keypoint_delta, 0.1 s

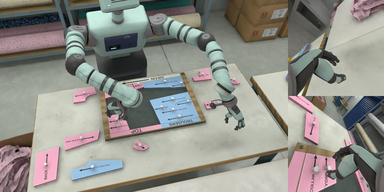R -155 942 673, 0 100 0, -91 0 41, 38, tips 13 14 105, 20 65 105, 6 64 106. L 404 943 621, -1 100 0, -75 -1 66, 38, tips 12 -14 105, 20 -65 105, 5 -64 105. Base. Camera 990, -1 76 65, 100 1 0

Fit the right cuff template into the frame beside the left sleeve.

R496500501504499497496499501t500500500i500500500m500500500 L496497501497499502504499496t500500500i500500500m500500500 B487457531
